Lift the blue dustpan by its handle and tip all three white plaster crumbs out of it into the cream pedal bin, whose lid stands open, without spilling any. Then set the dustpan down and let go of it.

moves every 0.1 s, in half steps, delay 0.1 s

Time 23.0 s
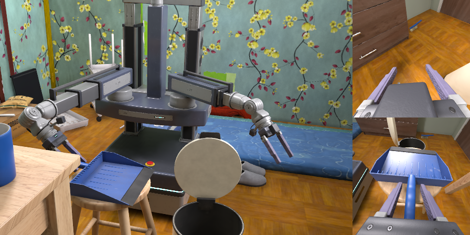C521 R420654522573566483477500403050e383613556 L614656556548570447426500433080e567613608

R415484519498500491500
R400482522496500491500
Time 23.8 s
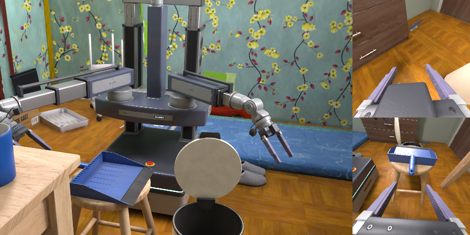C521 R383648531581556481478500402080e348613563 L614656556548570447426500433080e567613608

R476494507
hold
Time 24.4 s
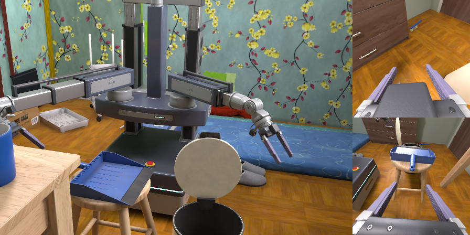C521 R379647532581555481478499402080e342613564 L614656556548570447426500433080e567613607

hold
hold
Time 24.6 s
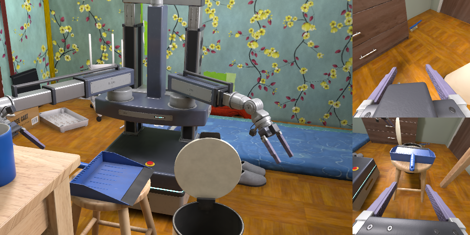C521 R379647532581555481478499402080e342613564 L614656556548570447426500433080e567613607

hold
hold
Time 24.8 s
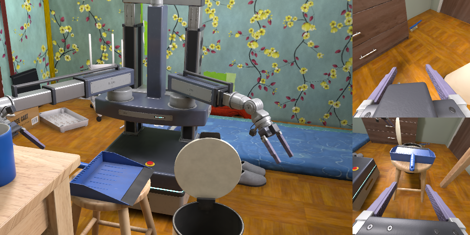C521 R379647532581555481478499402080e342613564 L614656556548570447426500433080e567613607

done
